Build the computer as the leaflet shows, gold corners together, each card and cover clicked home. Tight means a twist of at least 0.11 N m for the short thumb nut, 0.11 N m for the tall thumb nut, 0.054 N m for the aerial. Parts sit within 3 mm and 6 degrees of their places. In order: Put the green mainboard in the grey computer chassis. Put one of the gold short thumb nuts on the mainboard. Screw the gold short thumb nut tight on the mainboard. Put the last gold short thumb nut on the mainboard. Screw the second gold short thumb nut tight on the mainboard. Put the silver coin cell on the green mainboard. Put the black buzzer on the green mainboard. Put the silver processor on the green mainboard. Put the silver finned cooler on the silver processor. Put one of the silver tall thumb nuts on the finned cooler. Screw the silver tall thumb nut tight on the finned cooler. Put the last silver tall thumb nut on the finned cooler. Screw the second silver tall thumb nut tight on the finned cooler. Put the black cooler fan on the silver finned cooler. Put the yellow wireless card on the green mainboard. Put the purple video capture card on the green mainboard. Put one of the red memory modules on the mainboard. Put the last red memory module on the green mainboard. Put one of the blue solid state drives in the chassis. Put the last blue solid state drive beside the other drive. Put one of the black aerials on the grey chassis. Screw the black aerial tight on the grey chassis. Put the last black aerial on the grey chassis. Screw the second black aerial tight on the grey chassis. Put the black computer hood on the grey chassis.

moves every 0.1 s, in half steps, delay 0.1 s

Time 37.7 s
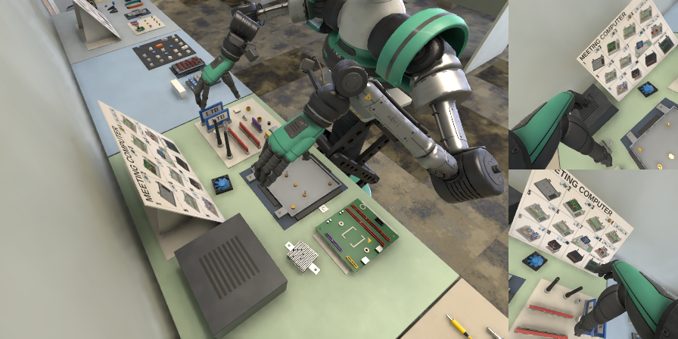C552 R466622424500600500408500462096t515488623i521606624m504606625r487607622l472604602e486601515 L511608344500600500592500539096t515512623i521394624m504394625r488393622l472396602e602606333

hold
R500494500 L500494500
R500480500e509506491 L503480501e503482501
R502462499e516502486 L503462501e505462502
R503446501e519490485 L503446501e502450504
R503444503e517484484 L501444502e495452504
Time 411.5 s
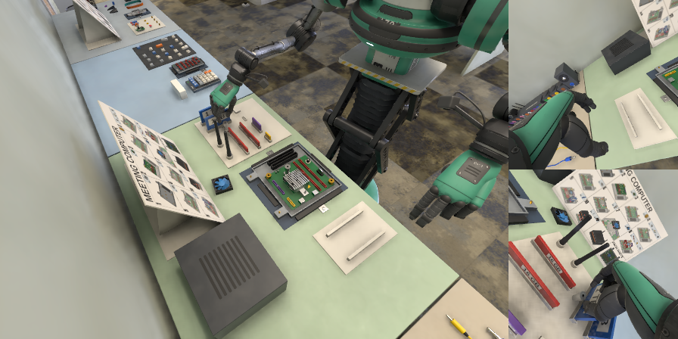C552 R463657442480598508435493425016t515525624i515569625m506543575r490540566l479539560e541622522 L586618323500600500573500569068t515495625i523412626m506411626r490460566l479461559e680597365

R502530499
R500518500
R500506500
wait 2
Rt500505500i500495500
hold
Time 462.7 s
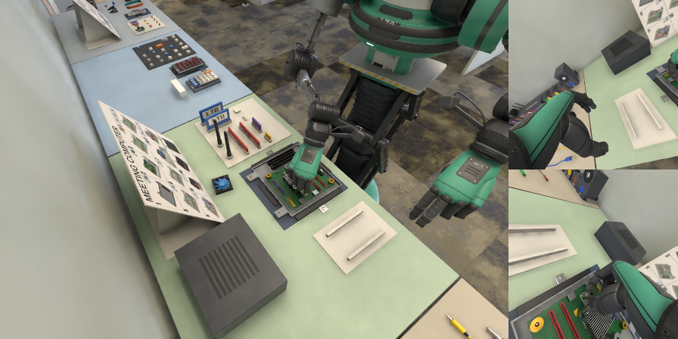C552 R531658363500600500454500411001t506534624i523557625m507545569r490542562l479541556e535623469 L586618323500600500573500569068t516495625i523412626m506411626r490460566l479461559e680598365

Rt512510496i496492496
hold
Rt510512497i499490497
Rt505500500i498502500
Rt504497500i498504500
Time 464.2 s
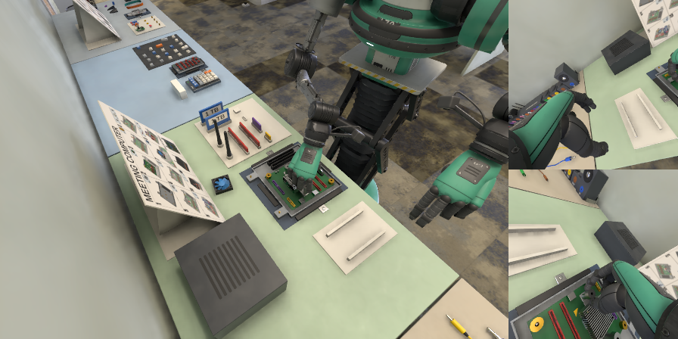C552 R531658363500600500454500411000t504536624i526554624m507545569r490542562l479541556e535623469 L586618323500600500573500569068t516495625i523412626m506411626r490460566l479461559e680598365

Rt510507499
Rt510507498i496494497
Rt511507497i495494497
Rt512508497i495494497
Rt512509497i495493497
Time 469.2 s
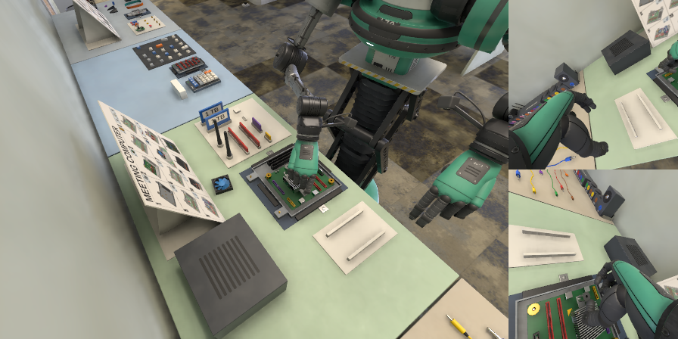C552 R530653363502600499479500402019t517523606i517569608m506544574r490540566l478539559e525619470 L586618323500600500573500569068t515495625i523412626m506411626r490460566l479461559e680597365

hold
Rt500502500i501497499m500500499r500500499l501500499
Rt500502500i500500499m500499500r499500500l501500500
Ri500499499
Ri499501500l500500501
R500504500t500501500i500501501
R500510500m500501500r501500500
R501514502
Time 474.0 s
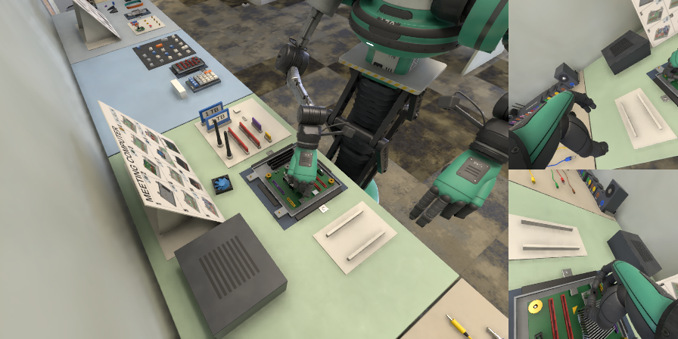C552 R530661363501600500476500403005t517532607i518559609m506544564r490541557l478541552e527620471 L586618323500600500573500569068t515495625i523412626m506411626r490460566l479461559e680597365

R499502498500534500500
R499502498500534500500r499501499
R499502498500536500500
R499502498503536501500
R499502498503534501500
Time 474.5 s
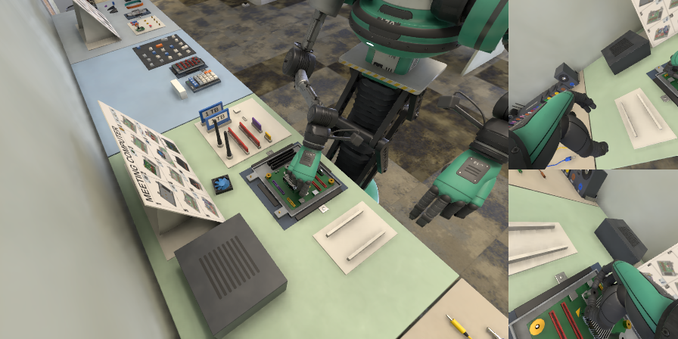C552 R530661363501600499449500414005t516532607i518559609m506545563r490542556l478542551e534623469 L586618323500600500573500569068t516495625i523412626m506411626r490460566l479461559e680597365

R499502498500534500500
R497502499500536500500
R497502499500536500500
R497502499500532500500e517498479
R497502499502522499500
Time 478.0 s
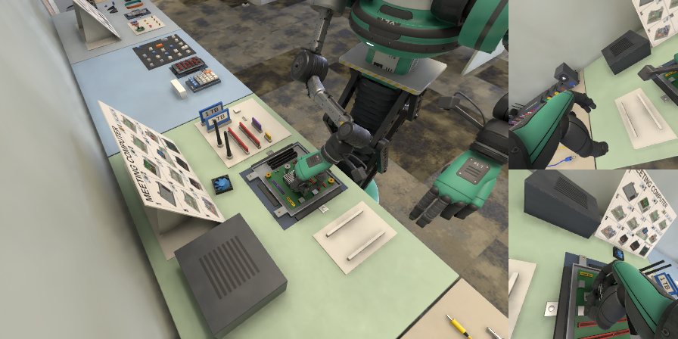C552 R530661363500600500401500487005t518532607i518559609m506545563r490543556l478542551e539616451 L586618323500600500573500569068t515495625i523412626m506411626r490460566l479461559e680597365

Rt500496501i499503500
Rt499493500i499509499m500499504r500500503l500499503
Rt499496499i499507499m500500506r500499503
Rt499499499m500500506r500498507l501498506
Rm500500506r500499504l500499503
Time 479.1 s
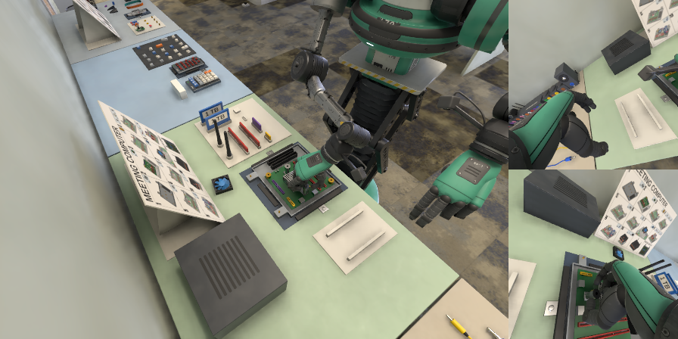C552 R530661363500600500401500487015t517525607i517568608m506543574r490541564l478540558e539616451 L586618323500600500573500569068t516495625i523412626m506411626r490460566l479461559e680597365

R500474500e478486495
R498462501r500499501l500499501e470482492
R498458501e469478490
R501468502e476482491
R500482500l501500500
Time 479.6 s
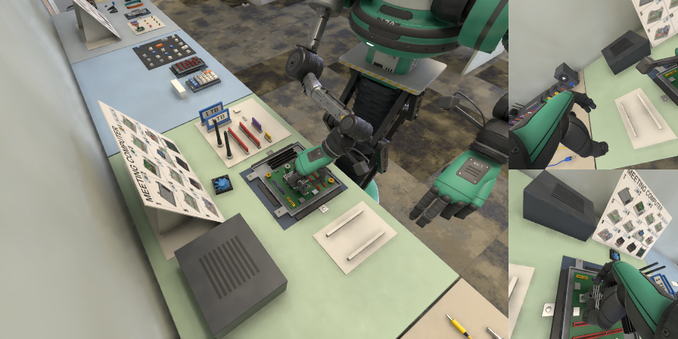C552 R530654363500600500401500487015t517525607i517568608m506543574r490540566l478539560e534612450 L586618323500600500573500569068t516495625i523412626m506411626r490460566l479461559e680598365

hold
hold
hold
Rt500500501i500501502
Rt501494508i499508510
Rt502481516i498522516
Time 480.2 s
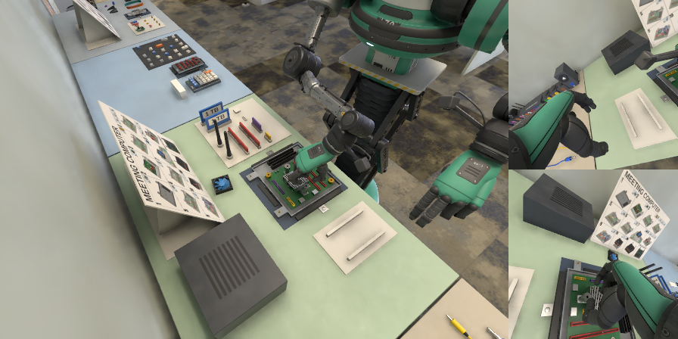C552 R530652363500600500401500487016t517525608i517569610m506543574r490540566l479539560e532611449 L586618323500600500573500569068t515495625i523412626m506411626r490460566l479461559e680598365

Rt501470515i498529513
Rt499471508i500523505
Rt497481501i500515499
Rt497491499i501507499
Ri500503499
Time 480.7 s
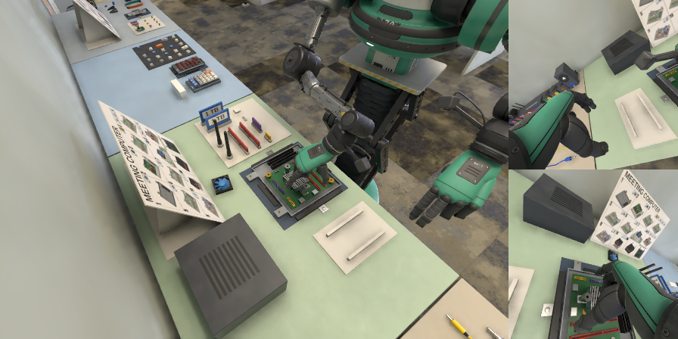C552 R530652363500600500401500487069t516490624i515604624m506543574r490540566l479539560e532611449 L586618323500600500573500569068t516495625i523412626m506411626r490460566l479461559e680598365

hold
R488498503500498500500t500507501i500496501
R466498507500496500500t500511501i500492501
R437498511500494500500t500514501i500489500
R412498514500492500500t500506500
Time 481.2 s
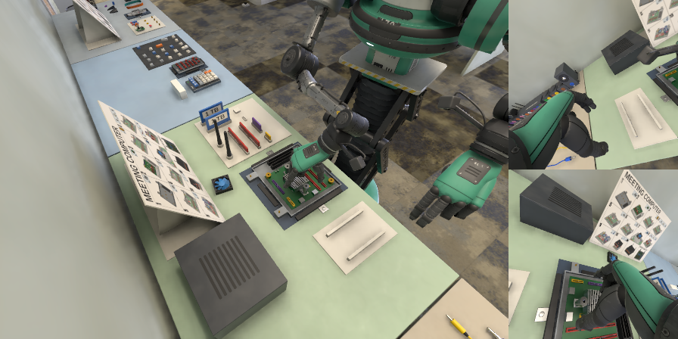C552 R526652364500600500401500485057t516497624i515594627m506543574r490540566l479539560e531611450 L586618323500600500573500569068t515495625i523412626m506411626r490460566l479461559e680598365

R397496516500488500500t500505500
R392496519500488500500t500508500i500501500
R390496520500488500500t500519500i500488501m500500498r500501498l500500498
R390496520500488500500t499500500i500499500m500500501r500501500l501500500e452480535
R389496518500488500500m500500501l500500501e455476532
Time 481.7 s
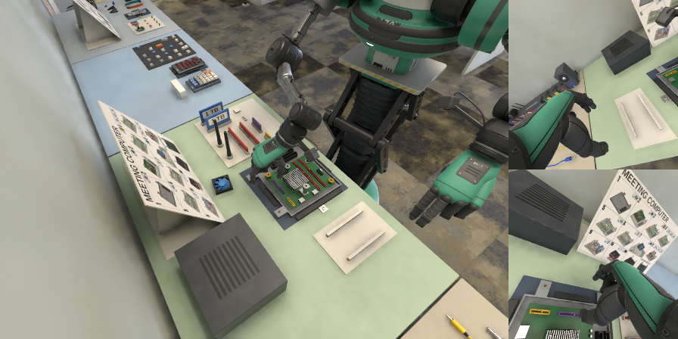C552 R498651368500600500403500475035t515513625i515584626m506543573r490540565l479539559e519609460 L586618323500600500573500569068t515495625i523412626m506411626r490460566l479461559e680598365

R390496520500490500500t500491500r500500501l500500501e460476527
R394496518500490500500
R398498518500490500500
R416508514498490501500
R443522511
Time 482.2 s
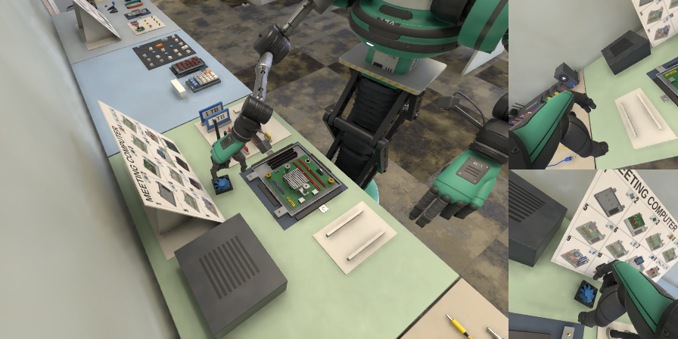C552 R471650373501600501406501466047t515504625i515589626m506543574r490540566l479539560e509603466 L586618323500600500573500569068t515495625i523412626m506411626r490460566l479461559e680598365

R471534504501496502500
R490538502
R500532500
R502516499
hold
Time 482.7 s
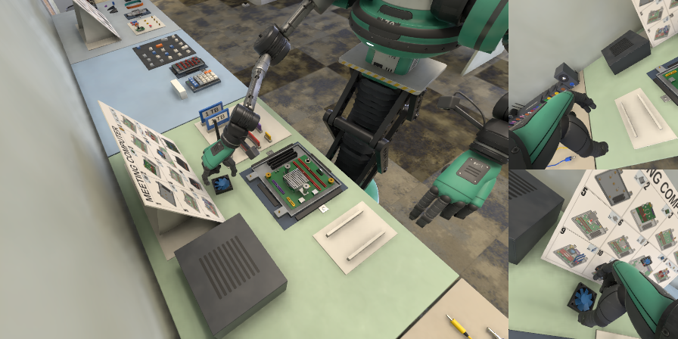C552 R465658374500600501407501463047t515504625i515589626m506543574r490540566l479539560e509603466 L586618323500600500573500569068t515495625i523412626m506411626r490460566l479461559e680598365

hold
R501500502
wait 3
R495510509498502501500
R491520515496504502500
R492528512
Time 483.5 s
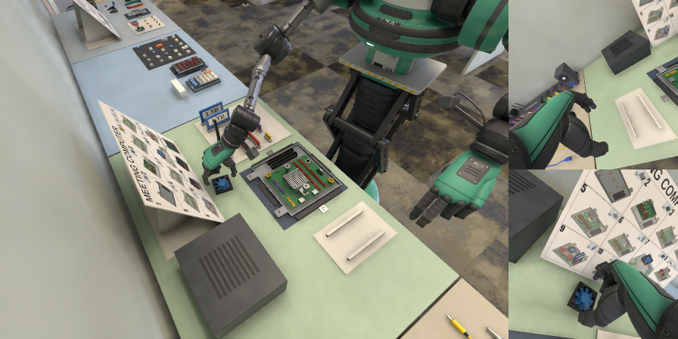C552 R464660375500600500407500464047t515504625i515589626m506543574r490540566l479539560e509604467 L586618323500600500573500569068t515495625i523412626m506411626r490460566l479461559e680598365

R498530505
R503534501
R502530499
R499518498
hold
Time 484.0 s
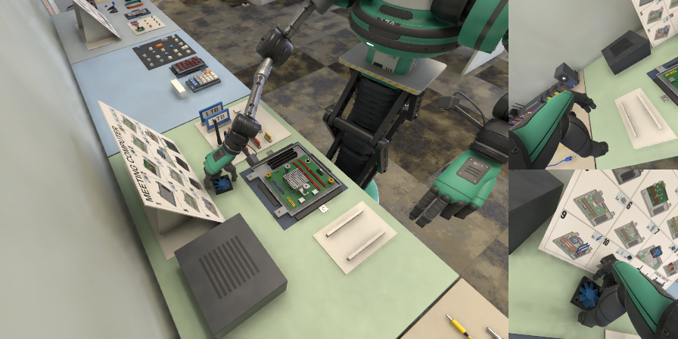C552 R464668376500600499406499465047t515504625i515589626m506543574r490540566l479539560e511606467 L586618323500600500573500569068t515495625i523412626m506411626r490460566l479461559e680598365

hold
hold
Rt500504500i500496500
hold
Ri500496500
Rt500503500i500496500
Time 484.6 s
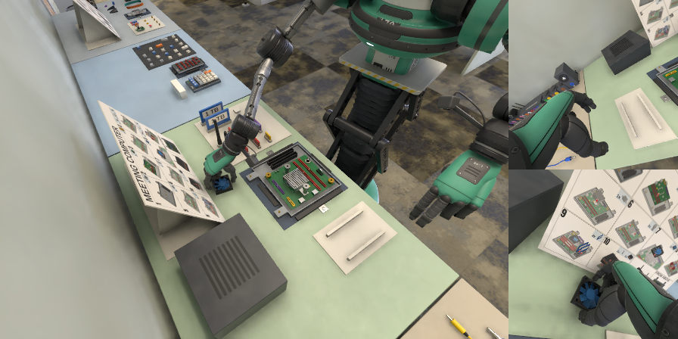C552 R464668376499600499406499465042t515508625i515586626m506543574r490540566l479539560e511606467 L586618323500600500573500569068t515495625i523412626m506411626r490460566l479461559e680598365

Rt500503500i500496500
Ri500496500
Rt500503500i500495500
Rt500503500i500495500
Ri500497500
Rt501510499i501491499m500500497r500500498l500500498
Rt501516498i502485498r500500497l501500497
Rt501517498i502483497m500500497r500500497
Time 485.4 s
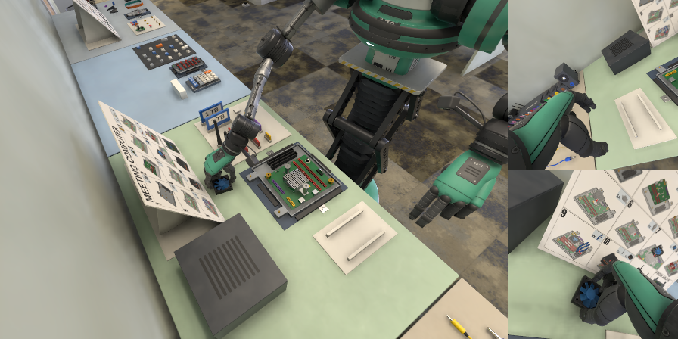C552 R464668376499600499406499465036t515511625i515580626m506543574r490540566l478539559e511606467 L586618323500600500573500569068t516495625i523412626m506411626r490460566l479461559e680598365

Rt500518498i501481497m500500497r500500497l501501497
Rm500500497r500500497
Rt501519498m500500497l500500498
Rm500500497r500500497l500500498
hold
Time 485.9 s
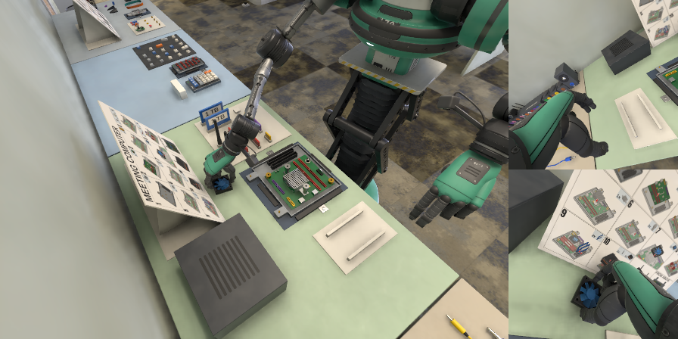C552 R464668376499600499406499465034t515512625i515579625m506544569r490540561l479540555e511606467 L586618323500600500573500569068t516495625i523412626m506411626r490460566l479461559e680598365

R501486502m500500497r500501497l500501498
R503464501
R519446498m500500497r500501498l500501498e485490516
R547442498500496500500
R578450497499492498500
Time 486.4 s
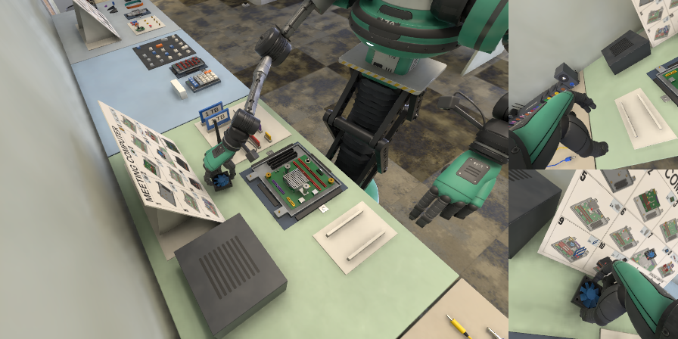C552 R465662376499600499406499465034t515512625i515579625m506544565r490541557l478541552e510605469 L585618323500600500573500569068t516495625i523412626m506411626r490460566l479461559e680598365

R598462497499490498500m500501499r500501499l500501499
R608470495502488499500
R612476495502488499500
R612476495501488497500
R610476496501488497500e515510493
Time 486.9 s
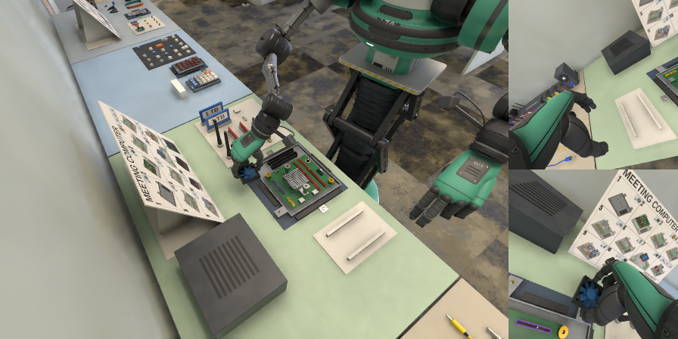C552 R489652375499600499410499457035t515512625i515579625m506545563r490542556l478542551e511608472 L586618323500600500573500569068t516495625i523412626m506411626r490460566l479461559e680598365

R609474494501488497500e516508486
R608474495500490500500e518510481
R595486496500490500500
R573502497502492499500
R547518498501494497500
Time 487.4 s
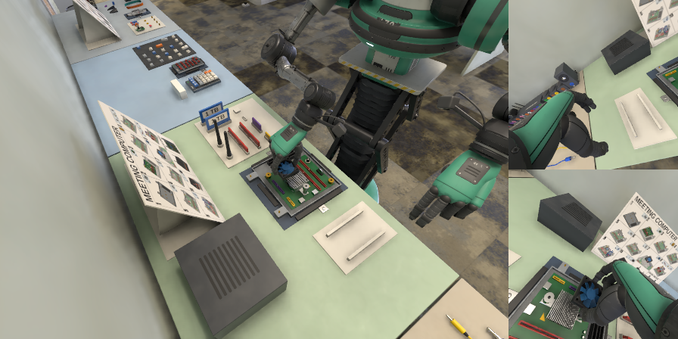C552 R517646374500600499414499448035t515512625i515579625m506545563r490542556l478542551e515612469 L586618323500600500573500569068t515495625i523412626m506411626r490460566l479461559e680598365

R523532498
R506530499
hold
hold
hold
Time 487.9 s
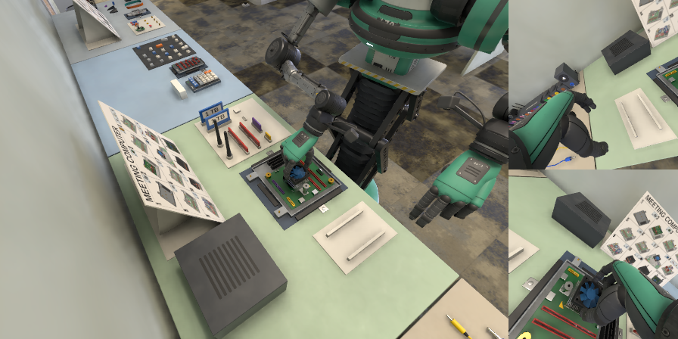C552 R524652373501600499416500446035t515512625i515579625m506545563r490542556l478542551e518614469 L585618323500600500573500569068t516495625i523412626m506411626r490460566l479461559e680598365

hold
Rt500519497r499501500
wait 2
R500502500
R502506499
R502510499499500498500
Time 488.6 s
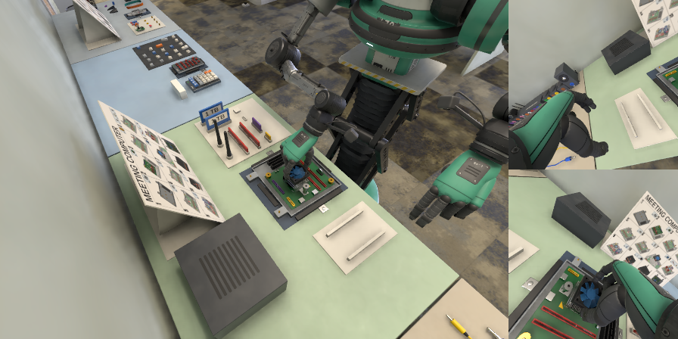C552 R523652373501600499416500446035t514512624i515579625m506545563r490543556l478542551e518614469 L586618323500600500573500569068t516495625i523412626m506411626r490460566l479461559e680598365

R501512497
R499512498
R502512499
R501510502
R501510502
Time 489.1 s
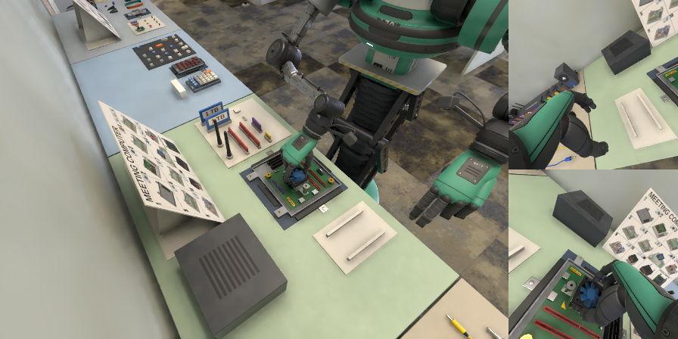C552 R524655373502600499416501446035t514512624i515579625m506545563r490543556l478542551e519615469 L586618323500600500573500569068t516495625i523412626m506411626r490460566l479461559e680598365

R498512501
R500500500
hold
hold
hold
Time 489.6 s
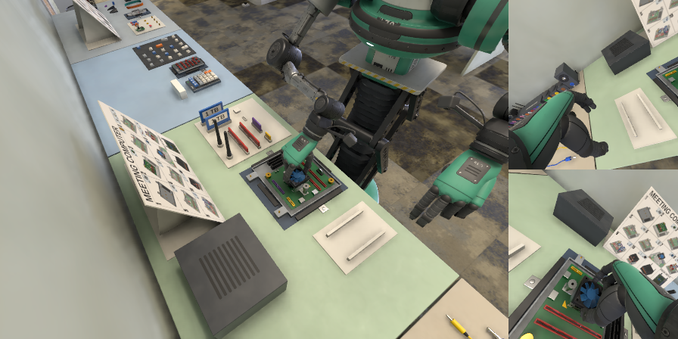C552 R524656373502600499416501446035t514512624i515579625m506545563r490543556l478542551e520615469 L586618323500600500573500569068t516495625i523412626m506411626r490460566l479461559e680598365

hold
hold
hold
R499500503501500497500
R498500505
R498502505502496499500
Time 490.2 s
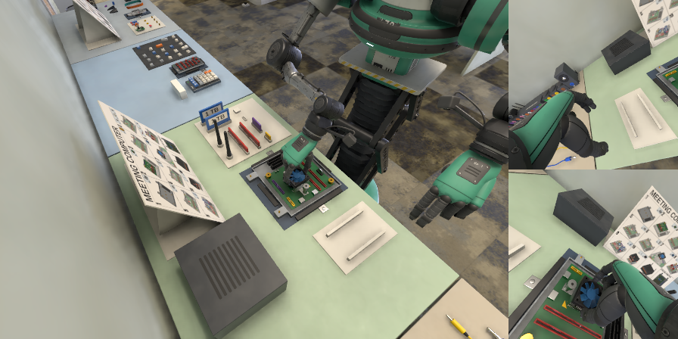C552 R524656373502600499416501446035t514512624i515579625m506545563r490543556l478542551e519615469 L586618323500600500573500569068t515495625i523412626m506411626r490460566l479461559e680598365

R499502503502492499500
hold
R500500500500502500500
R500500500500508500500
R502502499500510500500
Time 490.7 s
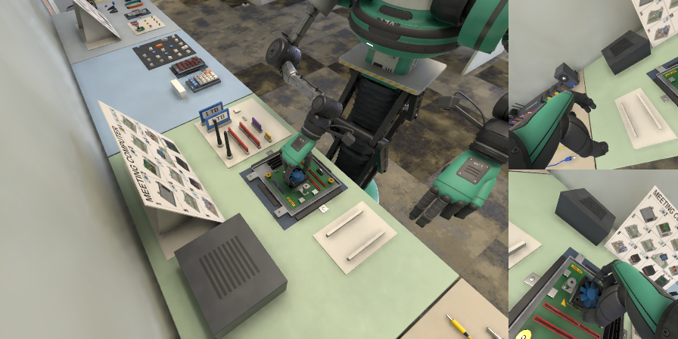C552 R524656374503600500417502445035t515512624i515579625m506545563r490543556l478542551e519615470 L586618323500600500573500569068t515495625i523412626m506411626r490460566l479461559e680598365

R503502501500508500500
R503502501500502500500
R501502502500494500500
R499502503500490500500t502518498
R500502504500490500500
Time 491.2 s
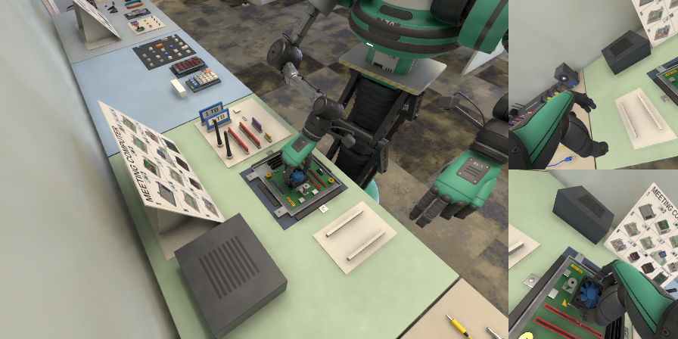C552 R524657374503600500416502446035t514512624i515579625m506545563r490543556l478542551e520615470 L586618323500600500573500569068t515495625i523412626m506411626r490460566l479461559e680598365

R499502503500496500500
R499502503500504500500
R498502501500510500500
R498502501500510500500
R497500499
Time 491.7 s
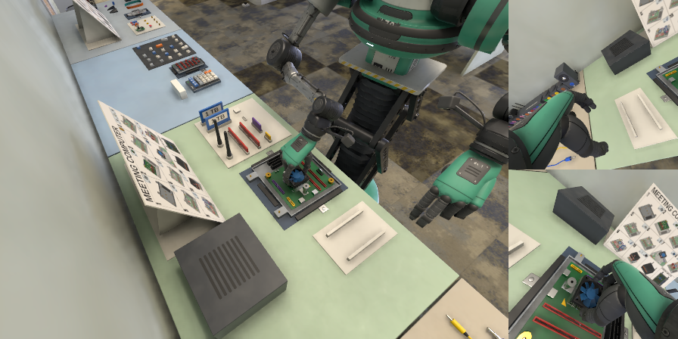C552 R524657374503600499415502447035t516512624i515579625m506545563r490543556l478542551e520615470 L586618323500600500573500569068t516495625i523412626m506411626r490460566l479461559e680598365

R497500499500500500500
R497502499500492500500
R499502498500490500500
R499500498500492500500
R501500497502498499500
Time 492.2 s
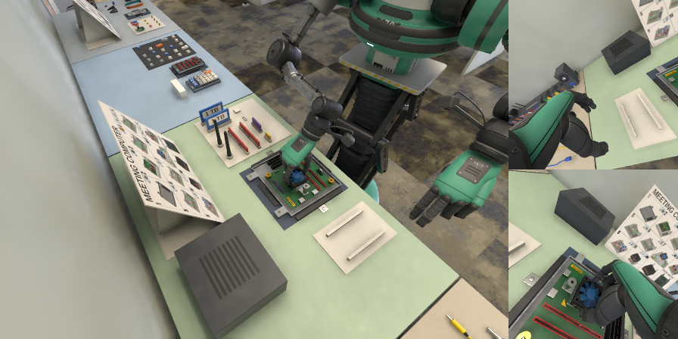C552 R523657373502600499417502444035t515512624i515579625m506545563r490543556l478542551e519615470 L586618323500600500573500569068t515495625i523412626m506411626r490460566l479461559e680598365

R501500497502506499500
R504502498500510500500
R504502498500510500500
R503500501500504500500
R503500501499496498500
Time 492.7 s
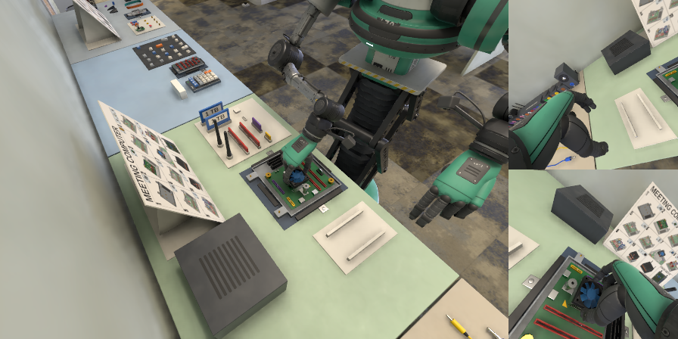C552 R524657373502600500414502449035t514512624i515579625m506545563r490543556l478542551e521616469 L586618323500600500573500569068t515495625i523412626m506411626r490460566l479461559e680598365

R503502503499490498500
R502500504500490500500
hold
R498502501500502500500
R498502501500506500500
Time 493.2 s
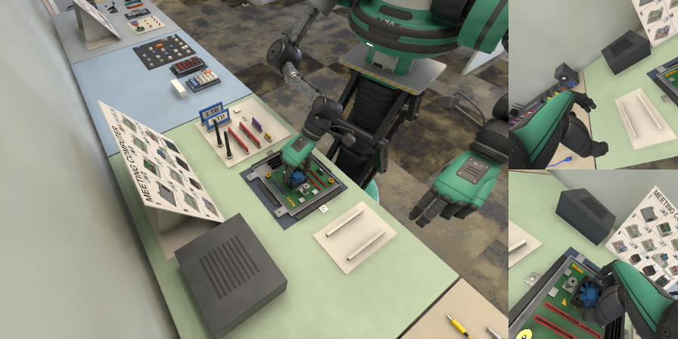C552 R524657374502600499417502444035t516512624i514579625m506545563r490543556l478542551e520615471 L585618323500600500573500569068t515495625i523412626m506411626r490460566l479461559e680598365

hold
hold
hold
R501500502t501531493i504469492m500500501r500500501l501499501
R503500503t503547485i507455483
Rt504550482i507451480
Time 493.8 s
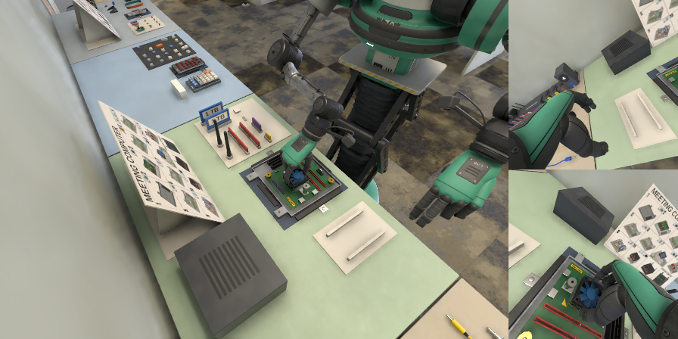C552 R524657374502600499416502446034t515512624i515579625m506545563r490543556l478542551e520616470 L586618323500600500573500569068t516495625i523412626m506411626r490460566l479461559e680598365

Rt504550481i508450478r500500499
Rm500500499l500501499
Rt504548482i508447478
Rt504546483
R497500499
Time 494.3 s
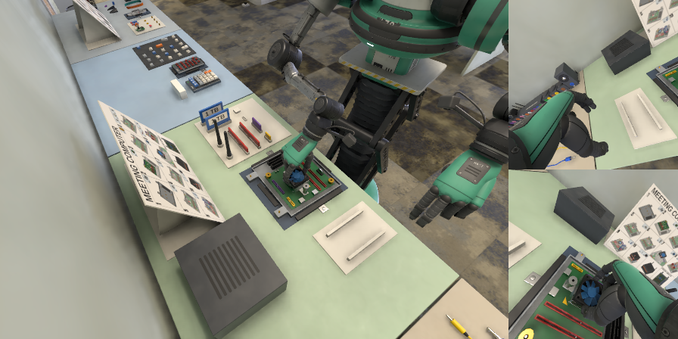C552 R524657374502600499416502446032t515516624i514582624m506545563r490543556l478542551e520616470 L586618323500600500573500569068t515495625i523412626m506411626r490460566l479461559e680598365

hold
R497504499
R497508499
R498512501
R498516501
R497520499
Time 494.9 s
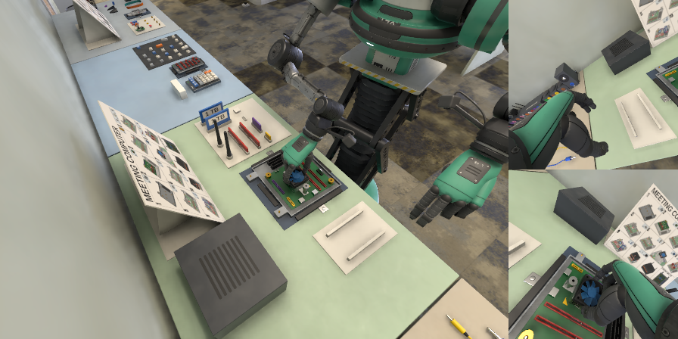C552 R524658374502600499416501446032t515516624i515582624m506545563r490543556l478542551e520616471 L586618323500600500573500569068t516495625i523412626m506411626r490460566l479461559e680598365

R497522499
R498526501t506548481i508448480
R498530501
hold
R497502497502500499500
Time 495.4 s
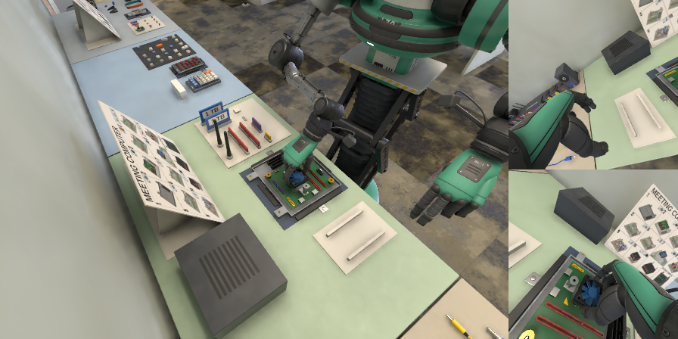C552 R524658374502600498416501446032t514516624i514582624m506545563r490543556l478542551e521616471 L586618323500600500573501569068t515495625i523412626m506411626r490460566l479461559e680598365

R496502500
R497504497
R497504499
hold
hold
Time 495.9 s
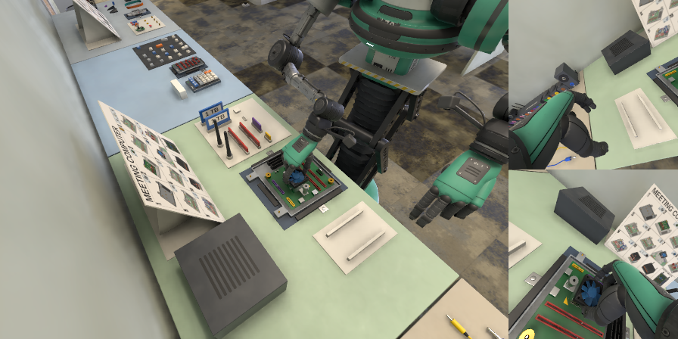C552 R524658374502600499416501446032t514516624i514582624m506545563r490543556l478542551e521616470 L586618323500600500573500569068t515495625i523412626m506411626r490460566l479461559e680598365

R499500498
hold
hold
hold
Rt503535490i505461490
Rt501510499i501488500
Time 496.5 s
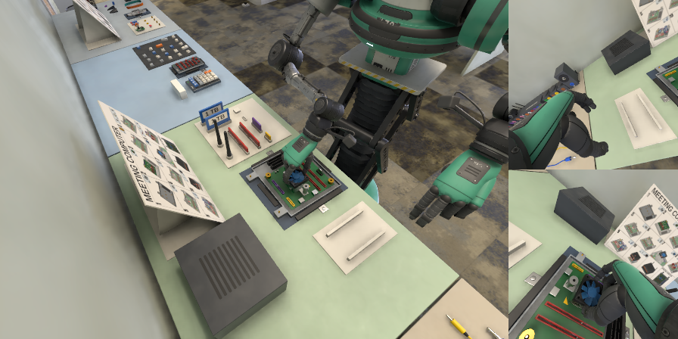C552 R524658374502600499416501446032t514516624i514582624m506545563r490543556l478542551e521616470 L586618323500600500573500569068t515495625i523412626m506411626r490460566l479461559e680598365

Rt500499500i500501500
Ri501502500
Rt501500500i501502500
Rt500499500i500502500
Rt500494499i500506500m500499502r500499502l500499501
Rt501488500i501509501m500499506r500500504l500498504
